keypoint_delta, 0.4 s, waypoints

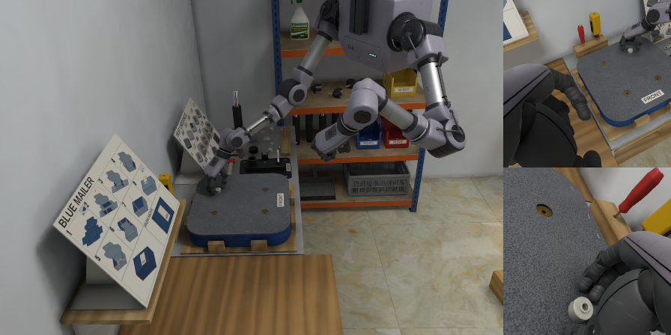R -219 1049 1548, 0 100 0, -74 0 -67, 37, tips 15 20 124, 23 74 125, 5 70 125, -11 40 66, -27 38 60. L 194 681 1154, 22 91 36, 97 -17 -15, 20, tips 16 -22 108, 23 -71 110, 5 -43 74, -11 -40 66, -27 -38 60. Base. Camera 1143, -4 52 85, 100 7 0

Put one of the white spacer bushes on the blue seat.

R501481500493500496507501508t500502500i500496500m500500500r500500500l500500500 L501500500504499500495500501t500500500i500501500m500500500r500500499l500501500 B500500500
